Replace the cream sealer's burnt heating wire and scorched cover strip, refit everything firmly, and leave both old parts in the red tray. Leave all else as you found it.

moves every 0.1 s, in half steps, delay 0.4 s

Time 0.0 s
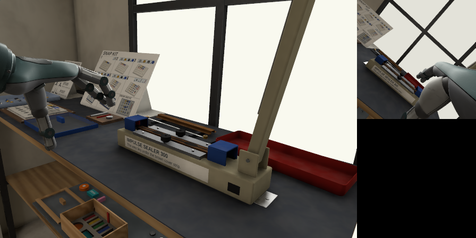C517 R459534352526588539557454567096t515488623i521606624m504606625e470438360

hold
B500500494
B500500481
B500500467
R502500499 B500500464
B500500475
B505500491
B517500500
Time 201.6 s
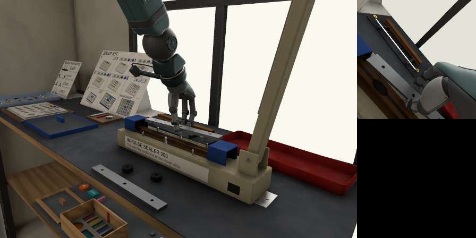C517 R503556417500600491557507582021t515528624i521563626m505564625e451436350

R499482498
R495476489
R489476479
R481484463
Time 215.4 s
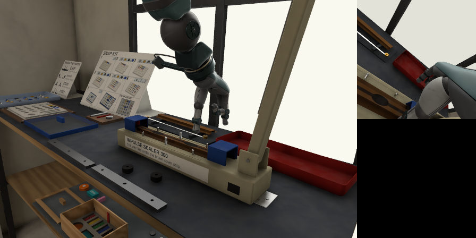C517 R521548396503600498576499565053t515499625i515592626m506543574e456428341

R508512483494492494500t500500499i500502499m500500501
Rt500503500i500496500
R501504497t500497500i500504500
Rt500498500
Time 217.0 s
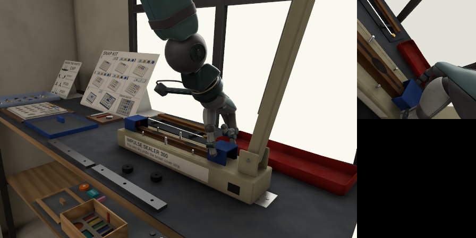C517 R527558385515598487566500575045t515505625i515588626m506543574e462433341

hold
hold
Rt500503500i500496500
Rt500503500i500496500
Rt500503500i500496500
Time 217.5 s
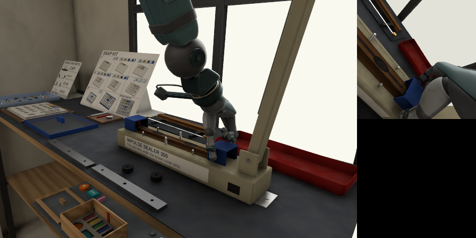C517 R527560385515598487566500575045t515506625i515588626m506543574e463434341

Rt500503500i500496500
Rt500503500i500495500
Rt500503500i500495500
R500500500t500504500i500500499
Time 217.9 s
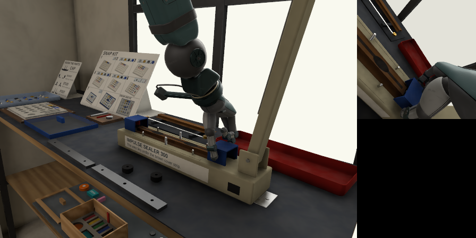C517 R527560386515598487566500575037t515511625i515582626m506543574e463434341

Rt500505499i500494499
Rt501519497i502480496m500500498
Rt503531492i504467491m500500497
Rt503535490i505463488m500500497
Rt503537490i505463488m500500497
Rm500500497
Rm500500497
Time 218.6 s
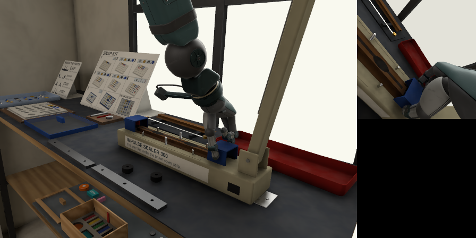C517 R527560386515598487566500575030t515515624i515577625m506543573e463434341

Rt502537489m500500497
R493502504
Rt502537489m500500497
R494496506
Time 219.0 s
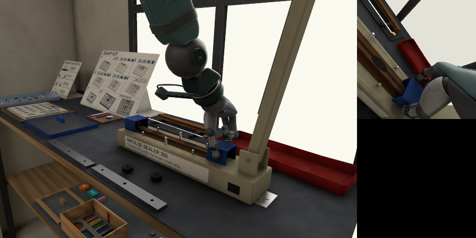C517 R527559385515598487566499575029t517515625i525576626m506543569e463434341

R494490506t502537489i494463487m500500497
R493484507
R493480507t504537489m500501498
R495476503t505537489i503464488
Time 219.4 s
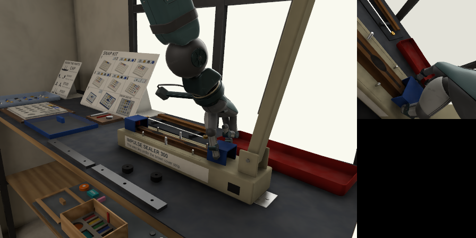C517 R528559385515598487567499575029t518516624i526576626m506544566e463433341

R500476500
R500484500
R500494500
Rt499537489
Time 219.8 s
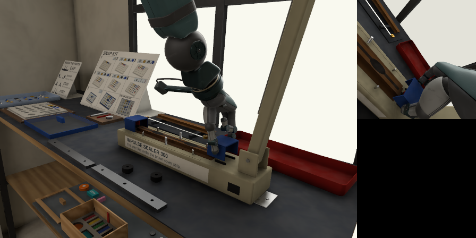C517 R527556386515598487566500575030t519515625i514576625m506544563e461432340

hold
R499496498
R496482498t499535490i506466490
R491470489
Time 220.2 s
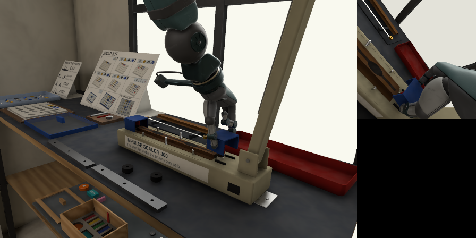C517 R527553386515598487566500575030t520515625i513576625m506545563e459430339

R470476465500502500500
R448488441500506500500t499534491i505466490
R436496427500506500500
R436500422498508501500
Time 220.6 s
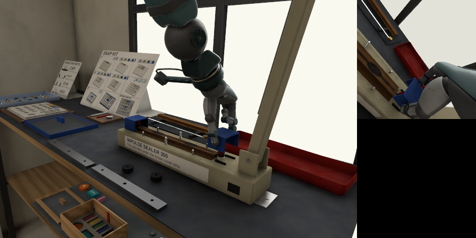C517 R526551385515598487566500575030t519516625i514576625m506545563e458429338

R451502417498512501500
R472504416498514501500t504533491
R502522430498516501500
R529546448498514501500
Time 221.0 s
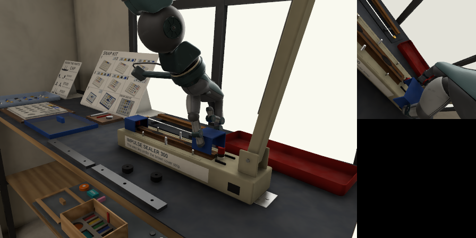C517 R515548373515598487568499573030t515516624i518577626m506545563e452422332

R529570472500510500500t505533491i501466489
R514580489500504500500
R502578496
R501566497
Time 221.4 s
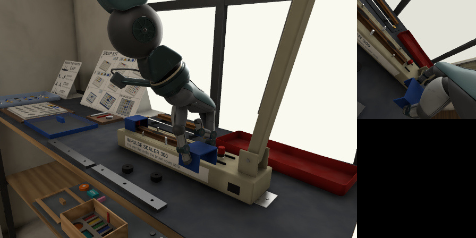C517 R511551357513598485576500566030t514516624i518577626m506545563e449419326

R501548497
R499530498
R500514500
R500504500
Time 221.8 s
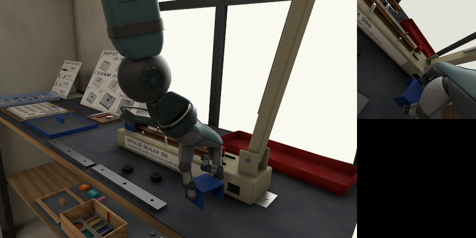C517 R514568355512598485577500563030t516516624i514577625m506545563e463429331

hold
hold
Rt501517497i503483497
Rt500501500i500499500
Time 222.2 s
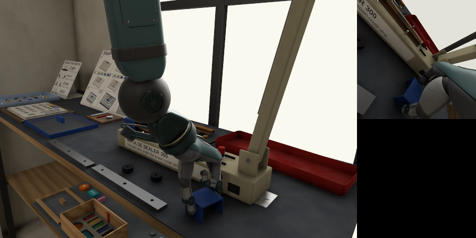C517 R514573355513598484577500563030t517516625i514577625m506545563e469435333

Rt500498500i500502500
Rt500496500i499504500
Rt500490500i500510500m500499503
Rt499489499i501513500m500500506
Rt499493500i501507500m500500506
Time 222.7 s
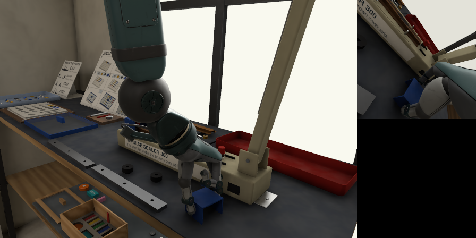C517 R514573355513598484577500563032t517514625i514578625m506545563e469435333

Rt499499500m500500506
Rm500500505
Rm500500505
Ri501499500m500500503
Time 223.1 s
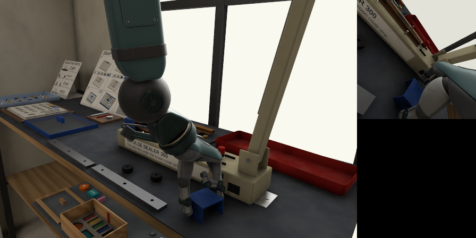C517 R514573355513598484577500563047t516504624i514589625m506544567e469435333

hold
hold
R500480500
R500458500
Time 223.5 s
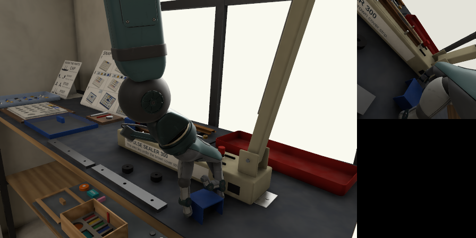C517 R514573355513598484577500563047t516505625i515589625m506544573e469435333

R500434500
R498420501
R491414508
R479418516501496502500
R457444537504492502500
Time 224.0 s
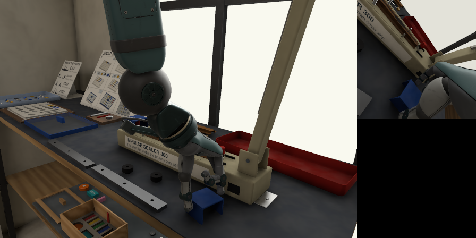C517 R514569355513598485577500563046t515505625i515588625m506544574e466432332

R437474557507488503500
R425492568508486505500
R420498571506484506500
R418502572507484507500
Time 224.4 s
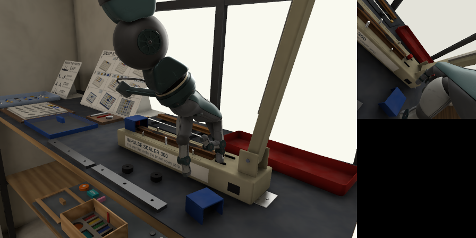C517 R512552356513598485577500564046t515505625i515588625m506544574e451420326

R417502575507484507500
R418500576507482507500
R417500575507482507500
R416502576507482507500
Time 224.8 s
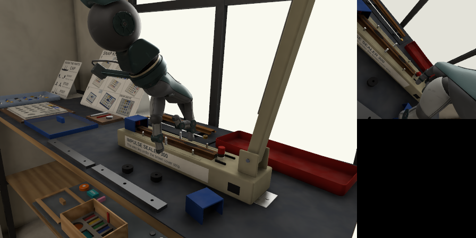C517 R498548369511599491570499571046t515505625i515588625m506544574e442417328

R416502576507482507500
R418502579507484507500
R424502582508486509500
R451502591508496512500
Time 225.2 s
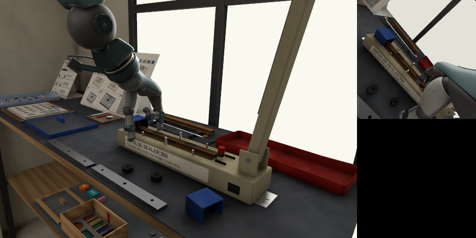C517 R481548384508600496561498579046t515505625i515588625m506544574e437416333

R481504600507506515500
R506504606510514515500
R519504604510518515500
R523504599510518515500
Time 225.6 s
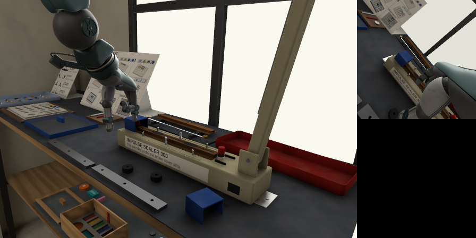C517 R466548399503600502551497586046t515505625i515588625m506544574e432417339

R524504589509518513500
R519508566506514510500
R512512540504508507500
R505508518
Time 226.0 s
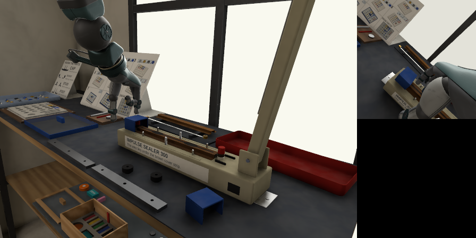C517 R465549421492599507558499581046t515505625i515588625m506544574e434423349

hold
hold
hold
R499514498
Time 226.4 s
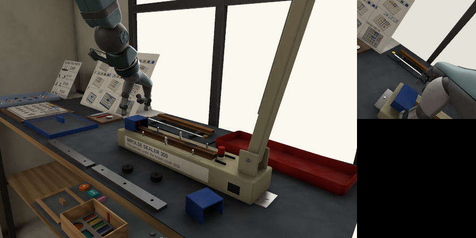C517 R469551435485598512566501575046t515505625i515588625m506544574e437429357

R499528498
R499532498
R501530497
R501526497
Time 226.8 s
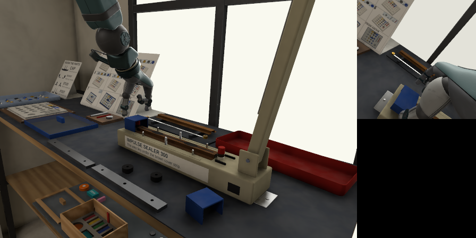C517 R469551436485598513566500575046t515505625i515588625m506544574e438429358

R500520500
R500510500
R500504500
hold
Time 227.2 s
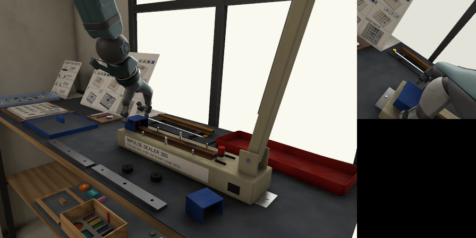C517 R469556436485598513566500575046t515505625i515588625m506544574e439433361

hold
Rt500504500i500495500
hold
Ri500495500
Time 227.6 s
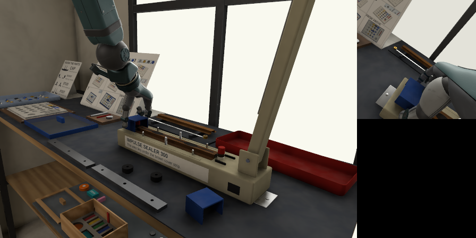C517 R469560435485598513566500575046t515505625i515588625m506544574e440434362

Rt500504500i500495500
Ri500495500
Rt500503500i500495500
Rt500503500i499500500
Rt500503500i500501500
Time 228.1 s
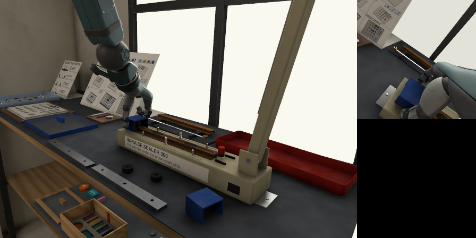C517 R469560435485598513566500575041t515508625i516584625m506544574e440434362

Rt500504500i500501500
Rt500504500
Rt500504500
Rt500504500
Rt500505500i500494500
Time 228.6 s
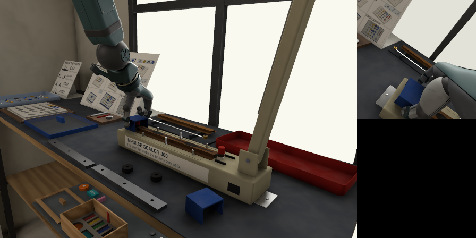C517 R469560435485598513566500575035t515513625i515582625m506544574e440434362

Rt501519496i502480497m500500498
Rt502531491i503467492m500500497
Rt503535489i504464490m500500497
Rt503537488i504463489m500500497
Rm500500497
Rm500500497
Rm500500497
hold
Rm500500497
